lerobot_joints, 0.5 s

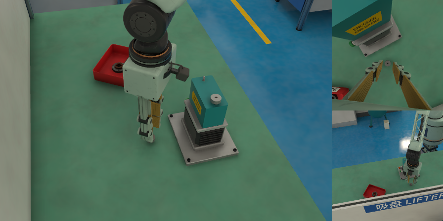R joints -44 49 101 0 30 4, 605 548 60, 0 0 -100, -64 77 0, 41. Torso joints 166. Base. Camera 102 818 732, 58 -36 -73, -50 -87 3
{"j1.pos": -43.7, "j2.pos": 49.3, "j3.pos": 100.9, "j4.pos": -0.5, "j5.pos": 29.9, "j6.pos": 4.5, "grip.pos": 23, "t1.pos": 166.4, "forward.pos": 0.0, "left.pos": 0.0, "turn_left.pos": 0.0}

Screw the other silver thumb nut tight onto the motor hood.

{"j1.pos": -43.6, "j2.pos": 51.3, "j3.pos": 101.0, "j4.pos": 0.5, "j5.pos": 27.6, "j6.pos": 3.0, "grip.pos": 23, "t1.pos": 166.3, "forward.pos": 0.1, "left.pos": 0.0, "turn_left.pos": 0.0}
